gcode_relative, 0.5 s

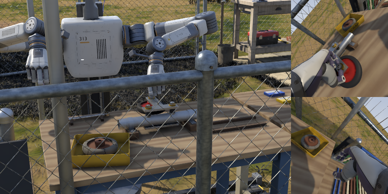R 609 -205 223, 0 0 -100, 100 0 0, 45, tips 15 17 124, 24 76 126, 6 77 125, -10 40 66, -21 39 59. L 468 215 102, -1 0 -100, -97 24 1, 11, tips 18 -28 107, 18 -65 108, 7 -43 74, -10 -40 66, -21 -39 59. Base. Camera 2090 -86 651, -94 16 -31, 17 98 -2

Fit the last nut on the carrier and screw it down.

T1 G91 G1 X0.0 Y0.0 Z0.0 A0.0 B0.0 C0.0 S44.5
T2 G91 G1 X-3.2 Y-0.4 Z0.2 A0.1 B0.1 C61.2 S11.2
